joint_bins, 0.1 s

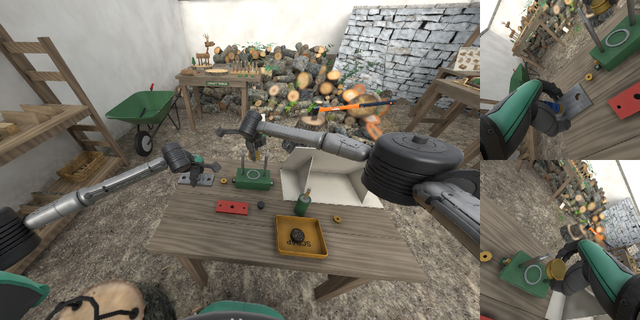R joints 84 10 -94 66 -133 72 -116, 617 -4 183, 0 -17 -99, 100 -2 0, 41, tips 15 18 124, 24 74 125, 7 73 125, -10 43 56, -22 42 51. L joints 44 52 -56 113 28 -77 49, 497 214 146, 0 16 -99, -100 2 1, 47, tips 15 -16 124, 24 -79 126, 7 -79 126, -10 -43 56, -22 -42 51. Torso joints 346. Base. Head 5 40. Camera 102 8 610, 74 7 -67, 9 -100 0

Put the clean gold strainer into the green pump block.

123 126 125 123 125 123 130 69 128 128 128 128 128 128 128 128 128 128 128 128 128 128 128 128 128 128 128 128 128 128 86 128 128 128 128 128 128 128 128 128 128 128 128 128 128 128 128 128 128 128 128 128
